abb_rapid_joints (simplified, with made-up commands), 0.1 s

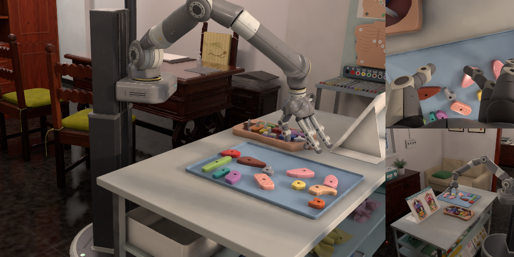R joints 38 51 28 80 -33 59 18, 697 -189 920, 10 12 -99, 73 -68 0, 66, tips 0 -46 176, 30 123 159, 0 44 178, -30 125 157. Torso joints 783. Base. Camera 596 -1759 1450, -17 93 -31, 98 19 4
MoveAbsJ [37.6,50.8,27.9,80.1,-32.7,59.0,18.0], v10, fine, tool0;
g_MoveTo 66.2;
Set_thumb [0.0,-45.8,175.9];
Set_index [30.3,122.8,158.7];
Set_middle [0.0,43.7,178.0];
Set_ring [-30.3,124.6,157.0];
Set_torso [783.4];
Set_base [0.0,0.0,0.0];

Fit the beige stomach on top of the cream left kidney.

MoveAbsJ [38.6,52.7,24.2,74.8,-29.4,58.1,26.1], v400, fine, tool0;
g_MoveTo 67.0;
Set_thumb [0.0,-46.3,176.0];
Set_index [30.3,125.1,156.6];
Set_middle [0.0,44.1,178.1];
Set_ring [-30.3,125.0,157.3];
